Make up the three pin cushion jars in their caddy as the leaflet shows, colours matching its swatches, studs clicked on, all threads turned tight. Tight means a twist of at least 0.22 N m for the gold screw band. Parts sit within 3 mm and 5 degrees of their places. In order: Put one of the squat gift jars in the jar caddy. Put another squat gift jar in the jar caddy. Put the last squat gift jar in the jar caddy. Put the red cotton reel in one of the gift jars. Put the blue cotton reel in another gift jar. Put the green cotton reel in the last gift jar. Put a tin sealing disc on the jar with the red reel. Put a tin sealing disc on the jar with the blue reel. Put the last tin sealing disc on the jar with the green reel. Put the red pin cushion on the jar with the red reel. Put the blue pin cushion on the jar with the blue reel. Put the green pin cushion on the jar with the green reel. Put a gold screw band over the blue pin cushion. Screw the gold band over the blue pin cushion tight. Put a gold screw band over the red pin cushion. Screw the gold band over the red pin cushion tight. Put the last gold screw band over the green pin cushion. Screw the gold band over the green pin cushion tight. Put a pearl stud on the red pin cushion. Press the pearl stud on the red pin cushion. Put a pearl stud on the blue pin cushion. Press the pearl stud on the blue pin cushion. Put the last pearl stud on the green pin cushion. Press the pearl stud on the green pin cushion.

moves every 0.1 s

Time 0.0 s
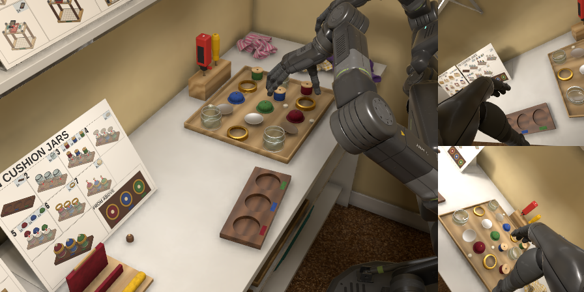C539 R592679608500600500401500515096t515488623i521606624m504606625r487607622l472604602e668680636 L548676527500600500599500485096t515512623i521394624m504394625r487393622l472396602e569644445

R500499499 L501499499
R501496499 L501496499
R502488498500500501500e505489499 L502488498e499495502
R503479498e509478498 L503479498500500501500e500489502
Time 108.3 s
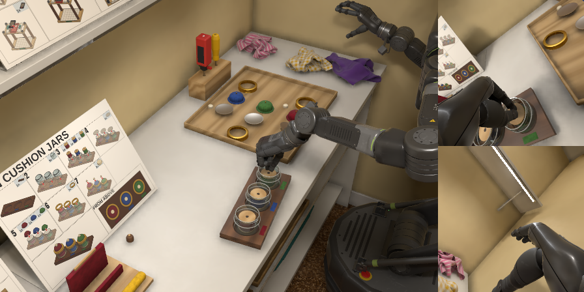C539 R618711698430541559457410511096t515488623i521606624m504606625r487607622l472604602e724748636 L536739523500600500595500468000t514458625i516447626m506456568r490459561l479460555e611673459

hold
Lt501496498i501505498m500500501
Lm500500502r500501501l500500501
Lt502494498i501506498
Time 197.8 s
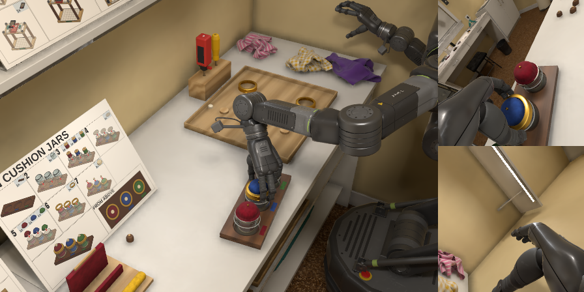C539 R618711698430541559457410511096t515488623i521606624m504606625r487607622l472604602e724747635 L527738501500600500456500590069t515495624i524412625m506411625r490460566l478461560e579675483

Lt500495500i500505500m500505500
L501499501500499500500i500502500m500502500
Lt500488500i499505500m500505499r500499498l501500498
Lt501480499i499509500m500508499r500500497
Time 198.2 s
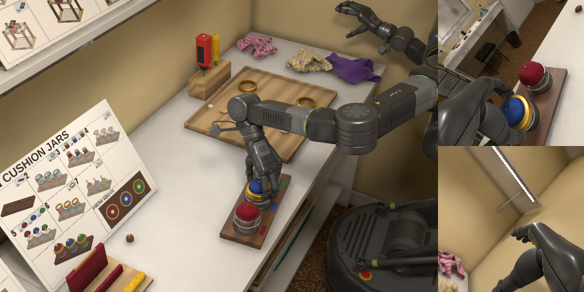C539 R618711698430541559457410511096t515488623i521606624m504606625r487607622l472604602e724747636 L527738501500600500449500586066t515494624i524413625m506413625r490460566l478461559e579675484

Lt501479499i499510500m500509499l501500497
L500501501t501478498i499512500m500511499r500500497
L500503501500507500500r500500497l500500498
L500503501500525500500r500500497l500500498
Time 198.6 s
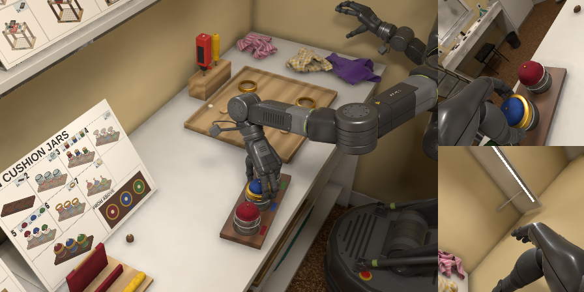C539 R618711698430541559457410511096t515488623i521606624m504606625r487607622l472604602e724747636 L527738501500600500450500586064t516492625i524413625m506414625r491460562l479460556e579675484

L500503500500542500500r500500497l500500498
L500503500500550500500
L500503500500552500500t500479498r499499497l500499498
L500503501500552500500
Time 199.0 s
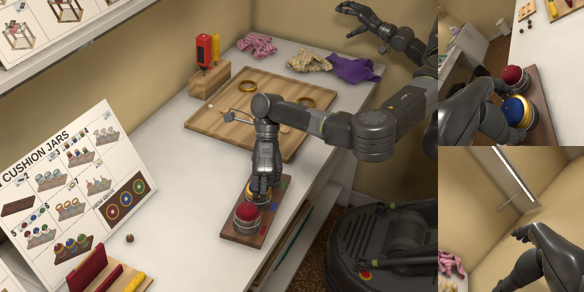C539 R618712698430541559457410511096t515488623i521606624m504606625r487607622l472604602e724747636 L527738501500600500515500599064t516493625i524414626m505414625r490460558l479460553e587674474

L500503501500552500500
L500503501500552500500r500499499l500499498
L500503501500553500500
L500503501500553500500
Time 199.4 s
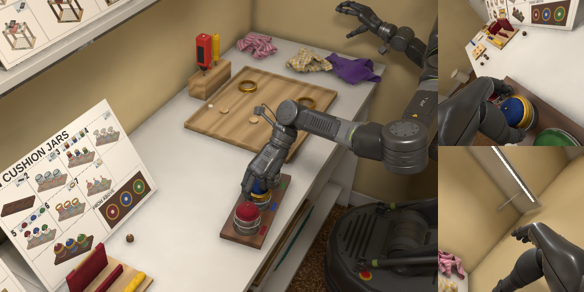C539 R618711698430541559457410511096t515488623i521606624m504606625r487607622l472604602e724747636 L527738501500600500577500563064t515493624i524414626m505414625r490459557l478459551e602673463

L500503501500552500500t500486499i500507500m501507499e536498481
L500503501500549500500t500497500i500502500m500502500l500500501
L501503501500545500500t500501500i500499500m500499500
L501502501500529500500t500501500i500498500m500498500
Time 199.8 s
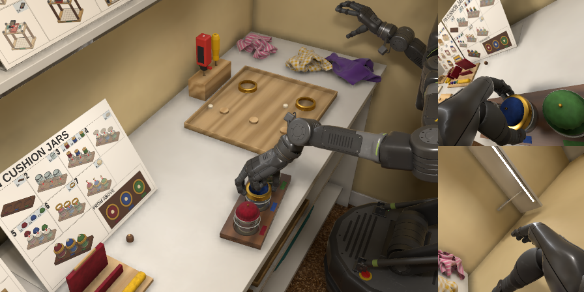C539 R618711698430541559457410511096t515488623i521606624m504606625r487607622l472604602e724748636 L527739501501600500600499499066t515494624i524413625m505413625r490459557l478459552e614672457

L500500501500510500500t500502500i500498500m500498500
L500498502500488500500t500502500i500498500m500498500
L500497502500469500500t500504500i500496500m500496500r500501502l500500501
L500497502500457501500r500501504l500500503
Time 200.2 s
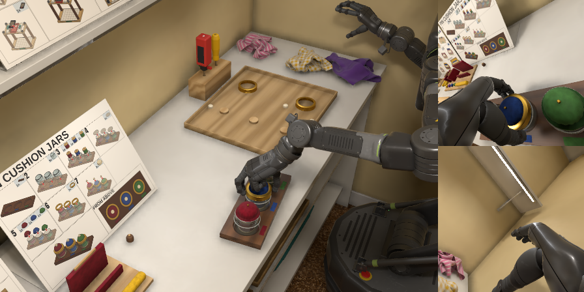C539 R618711698430541559457410511096t515488623i521606624m504606625r487607622l472604602e724748636 L527739501501600500599499510072t515497624i524410626m505410625r490459557l478459552e613672458

L499497501500452501500m501497500l501502505
L498498501500449500500m501499500r500500506l501501503
L498499501499449499500
L499499501499448499500r500500504l500500502e459503527
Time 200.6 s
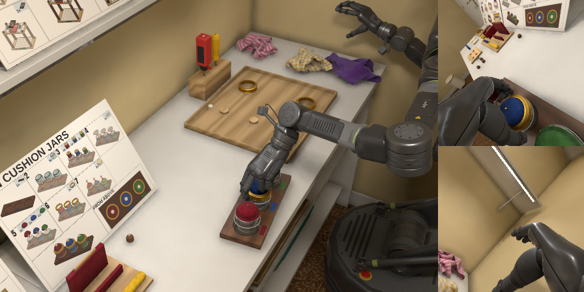C539 R618711698430541559457410511096t515488623i521606624m504606625r487607622l472604602e724748636 L527738501500600501569499572077t515499624i524408626m506407625r490460564l478460556e600674464

L500499501499448499500
L500498501499448500500
L501500501499448499500l500500501e468502530
L500499501499448499500t500495500i500504500m500505500l501501502
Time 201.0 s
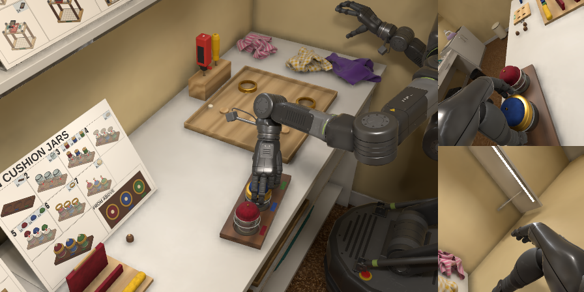C539 R618712698430541559457410511096t515488623i521606624m504606625r487607622l472604602e724748636 L527739501499600500502500600077t515499624i524408626m506407625r490460566l478460558e586675476

L499498501500449499500
L500499502500460499500t500495500i500504500m500505500
L501500501500479499500t500495500i500505500m500505500
L501499501t500501500
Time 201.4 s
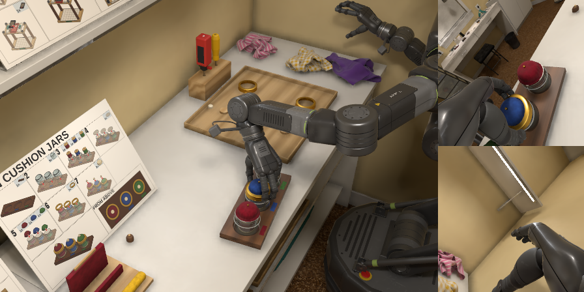C539 R618712698430541559457410511096t515488623i521606624m504606625r487607622l472604602e724748636 L527738501500600500450500586067t515495624i524412625m506413625r490460566l479461560e579676484

Lt501493500i499502500m500503500l500500499
Lt501483500i499505500m500505499r500500497l500500497
Lt501476499i499508500m500508499
L500500501m500509499r500500497l501500497
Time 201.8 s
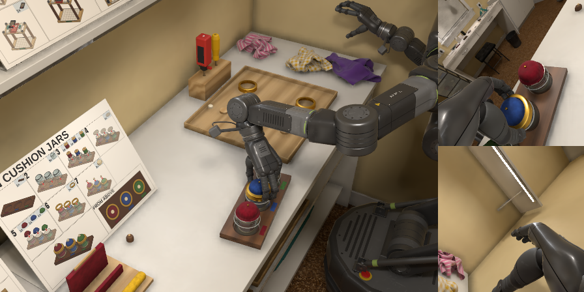C539 R618711698430541559457410511096t515488623i521606624m504606625r487607622l472604602e724748636 L527738501500600500449500586065t515493625i524413625m506413625r490460563l479461557e579676484

L500501501t501478498i499511500m500511499r500500497l501499497
L500503501499508500500t501479498
L500503501499527500500r500500497l500500498
L500503501500544500500r500500497l500500498
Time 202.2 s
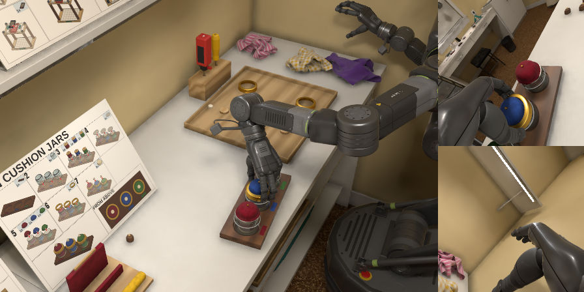C539 R618711698430541559457410511096t515488623i521606624m504606625r487607622l472604602e724748636 L527739501500600500456500590064t515492625i523413626m506413625r490460561l479460555e580676482

L500504500500551500500
L499504500500551500500
L499503501500552500500r500499498l500499498
L499503501500552500500
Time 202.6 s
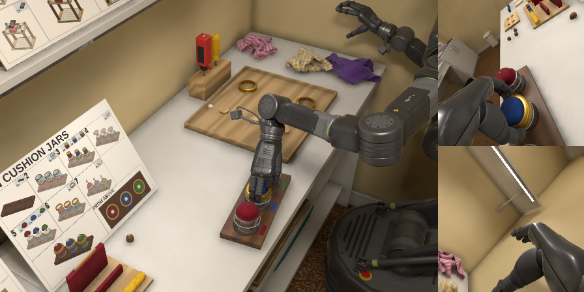C539 R618711698430541559457410511096t515488623i521606624m504606625r487607622l472604602e724748636 L527739501500600500533500594064t515492625i523413626m506413625r490460558l479460552e591674471

L500504501500553500500
L500503501500553500500t501479498i500510500r499498499l500499499
L500503502500552500500
L500504502500551500500t500487499i500506500m500507499r500499500
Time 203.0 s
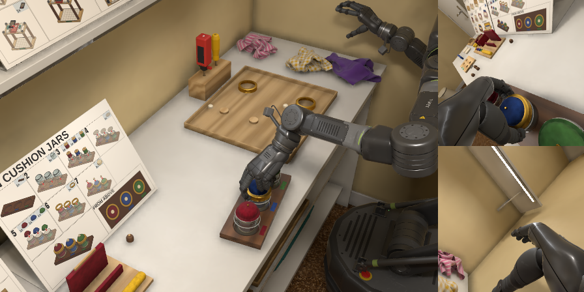C539 R618711698430541559457410511096t515488623i521606624m504606625r487607622l472604602e724748636 L527739501500600500589500546064t514492625i524413626m506414625r490458556l478458551e606673461

L500504502500548500500t500498500i500501500m500501500r501501500l500501500e528498485
L501503502500543500500t501501500i500499500m500499500e522499491
L500502501500527500500t501501500i500498500m500499500r500501500
L500499501500508500500t501502500i500498500m500498500
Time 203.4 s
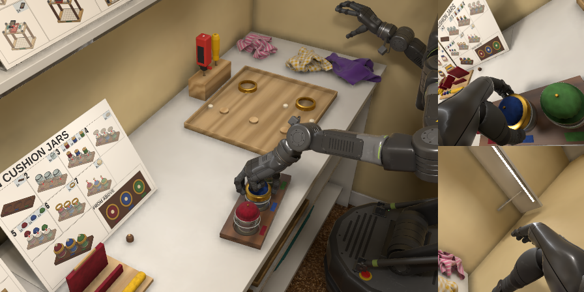C539 R618711698430541559457410511096t515488623i521606624m504606625r487607622l472604602e724748636 L527740501501600500600499491068t515494624i524411626m506412625r491459556l478459551e614672457

L500497501500485500500t500502500i500498500m500498500
L500496502500466500500t500504500i500496500m500496500r500501502l500500502
L500497502500456501500i500497500r500501506l501501503
L499498502500451501500r500501505l501501506
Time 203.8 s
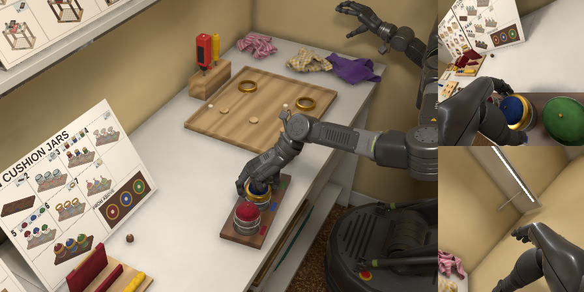C539 R618711698430541559457410511096t515488623i521606624m504606625r487607622l472604602e724748636 L527739501500600500596499530075t515498624i524408626m506408625r491460559l478460552e610672459

L499499501500449500500
L499499501499449500500r500500502
L499499501499449499500l500500502
L499499501499448499500r499500502
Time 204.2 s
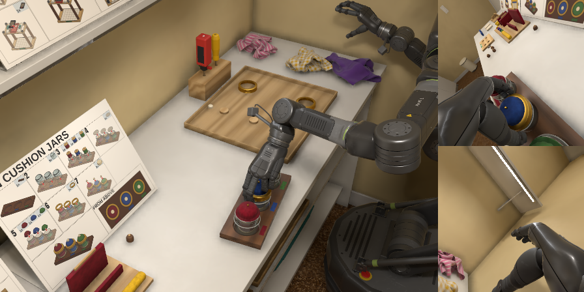C539 R618711698430541559457410511096t515488623i521606624m504606625r487607622l472604602e724748636 L527739501500600501552499586077t515499624i524407626m506407625r491460563l479460557e595674468

L500499501499448499500r499500502l500500502e465502530
L500499501499449499500t500498500m500501500r500500503
L499498501499448500500t500494500i500504500m500505500
L500499502500450499500
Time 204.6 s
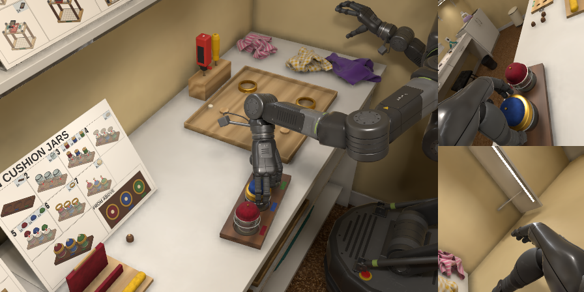C539 R618711698430541559457410511096t515488623i521606624m504606625r487607622l472604602e724748636 L527739501499600500480500598073t515496624i524408626m506409625r490460566l478460559e582676479

L501499502500464499500t500495500i500504500m500505500
L501499501500484500500t501500500i500504500m500505500
L501499501499496500500t500501500i500505500m501500500
L500499501t500497500i499500500m500501500
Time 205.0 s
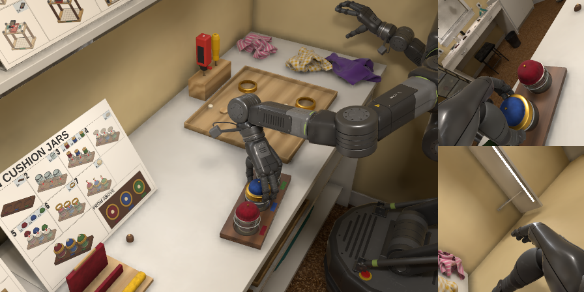C539 R618711698430541559457410511096t515488623i521606624m504606625r487607622l472604602e724748636 L527739501500600500449500586068t515495624i524413625m506413625r490460566l479460559e579677484

Lt501487500i499502500m500504499r500499498l500500499
Lt501479499i499506500m500508499r500500497l500500497
Lt501478499i500509500m500510499l501500497
L500501500500510500500t502467495i499516499m500516497r500500497
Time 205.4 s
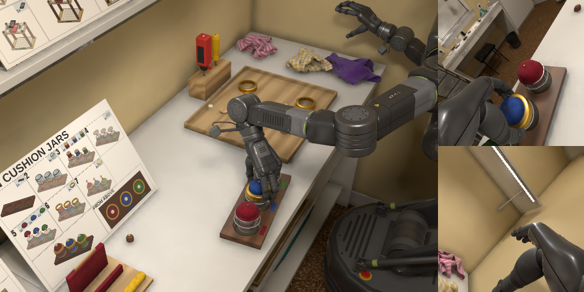C539 R618712698430541559457410511096t515488623i521606624m504606625r487607622l472604602e724748636 L527739501500600500450500586064t515492624i524412625m506413625r491460563l479460557e579677484

L500503500500525500500t503461492i499520499m500520496r500500497l501499498
L501506501500539500500t503459490i498522498m500522495r500500497l500500498
L501507501500546500500r500500497l500500498
L500508501500547499500r500500497l500500498
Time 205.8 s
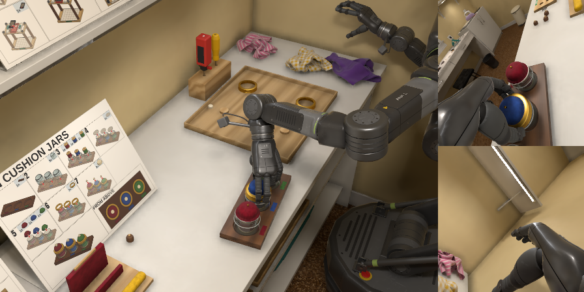C539 R618711698430541559457410511096t515488623i521606624m504606625r487607622l472604602e724748636 L527739501499600500487500599063t515491624i524413625m506413625r491460560l479460555e584676477

L500508501500548499500l500499498
L500509501500549499500
L500510501500549499500r499499499l500499498
L500510501500549499500
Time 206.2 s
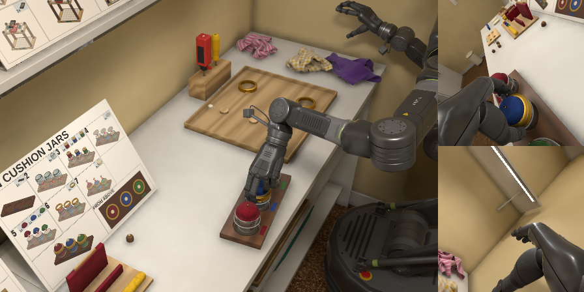C539 R618711698430541559457410511096t515488623i521606624m504606625r487607622l472604602e724748636 L527740501499600500558500581063t517491624i523413625m505414625r490460558l479459552e596675467

L500510502500545499500
L500511502500540499500t501459490m501520496r500499499
L500511502500533499500
L500510503500527499500
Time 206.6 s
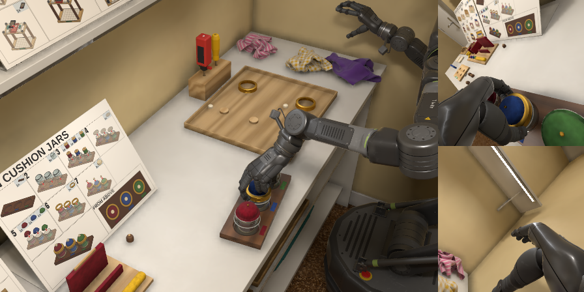C539 R618711698430541559457410511096t515488623i521606624m504606625r487607622l472604602e724748636 L527740501499600499592501539063t520491624i522413625m504414624r490459557l478459551e608673460

L500510503500522499500r500498499l500499500
L500511503501518499500
L500511504501515499500
L500510504500513499500
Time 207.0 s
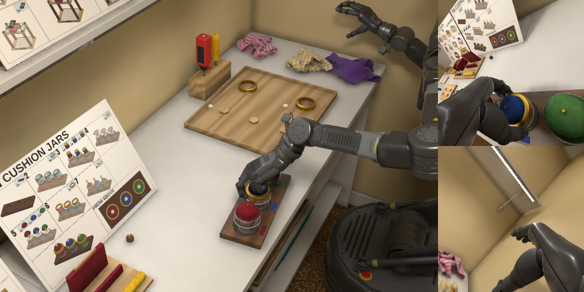C539 R618711698430541559457410511096t515488623i521606624m504606625r487607622l472604602e723748636 L527740500499600500599501515062t522491624i522413625m504415624r490457556l478458551e612672458

L500510505500512499500
L501510505500512499500
L501511505500512499500
L501511504500512499500
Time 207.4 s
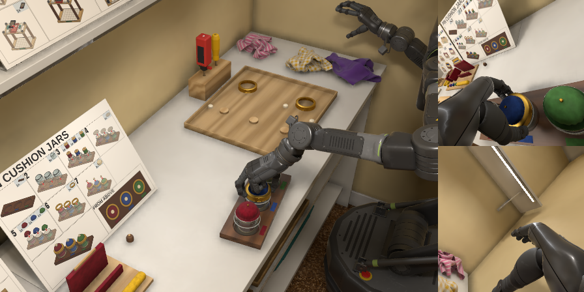C539 R618711698430541559457410511096t515488623i521606624m504606625r487607622l472604602e723748636 L527740500499600500600501502062t522491624i522413625m504415624r490457556l478458551e614671457

L501511504500512499500
L501511505500512499500
L501511505500512498500
L501511505500512498500
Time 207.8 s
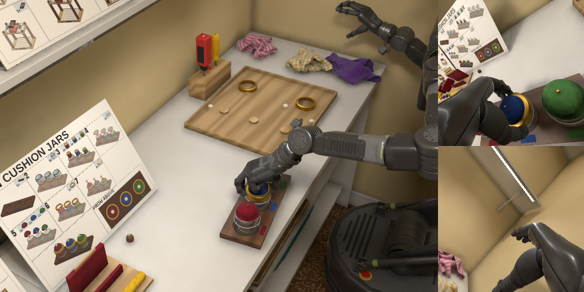C539 R618711698430541559457410511096t515488623i521606624m504606625r487607622l472604602e723748636 L527740500499600500599501488062t522491624i522413625m503415624r490457556l478458551e615671457

L501511505500509499500
hold
hold
L501508505t497468494i500516499m502514498
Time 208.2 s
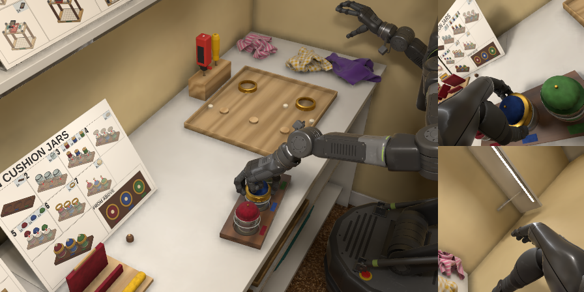C539 R618711698430541559457410511096t515488623i521606624m504606625r487607622l472604602e723748636 L527740500498600500598502482062t522491624i522413625m503416624r490457556l478458551e615671457

L501506505t499489500i500505500m501505500
L501505505t500501500i500499500m500499500
L502504505t500501500
L501502504t501501500i500498500m500499500
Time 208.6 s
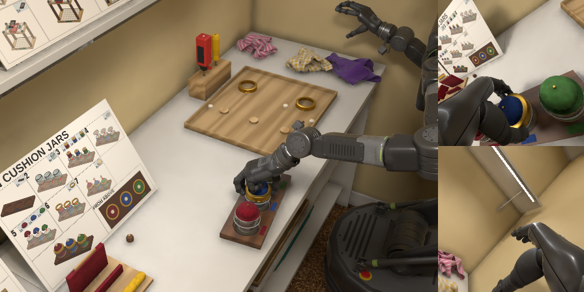C539 R618711698430541559457410511096t515488623i521606624m504606625r487607622l472604602e724748636 L527741501500600500598500481067t521494624i522412625m503413624r490457556l478458551e615671457

Lt501501500i500497500m500499500
L501498501t500505499i500494500m500495500r500501501l500501501
L501498501t496507500i501493500m502491501r500501502l500500503
L500498501t495505500i501497500m503492501r500502506l500501504
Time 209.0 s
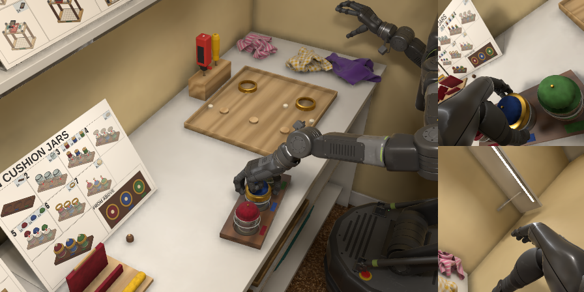C539 R618711698430541559457410511096t515488623i521606624m504606625r487607622l472604602e724748636 L527741501500600500598500480077t521499624i522406625m504408624r490458557l478458552e615670457

L499497501t495501500i501501500m502498501r500501504l501502506
L499489501t497499500m501502500
L499478503t498502500i501498500m501499500r500502503l500500502
L502466509500497499500t499503500i500497500r500502503l500500502
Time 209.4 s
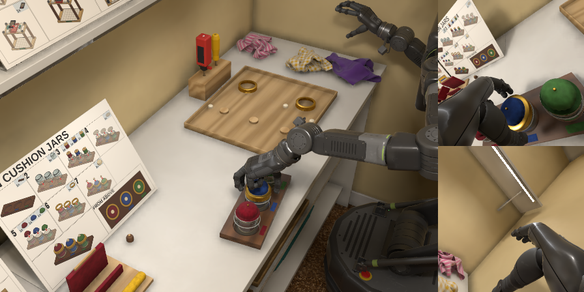C539 R618711698430541559457410511096t515488623i521606624m504606625r487607622l472604602e724748636 L527736501500600500598500480080t516501624i524406625m506406625r490460562l478460558e616670457

L506459518500493499500r500501503
L512468532499489500500i500499500l501501502
L517483544499486500500r500499501
L519494550500485499500r500499501
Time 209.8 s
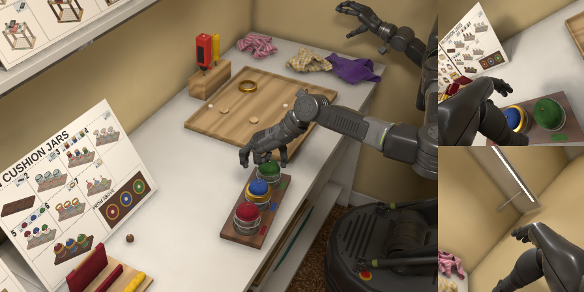C539 R618711698430541559457410511096t515488623i521606624m504606625r487607622l472604602e724748636 L531724510500600500600500492085t515503624i524404625m507404625r490461565l479461560e614670457

L520498552500485499500
L521500552499485499500
L520500552499484500500e453506528
L520500552500484499500e451505535
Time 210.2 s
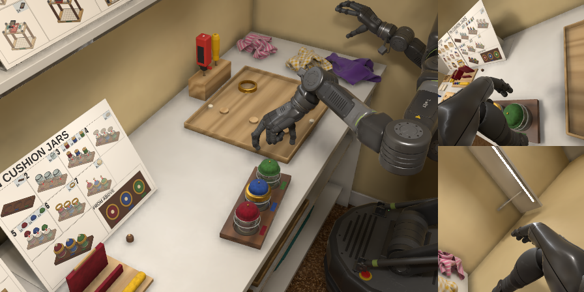C539 R618711698430541559457410511096t515488623i521606624m504606625r487607622l472604602e724748636 L539723531500600500599500514085t515503624i524403625m507404625r490460566l479461560e597673466

L520499551500485499500e451507542
L521501551500485499500
L521500552500484499500
L521499552499484499500e456498564
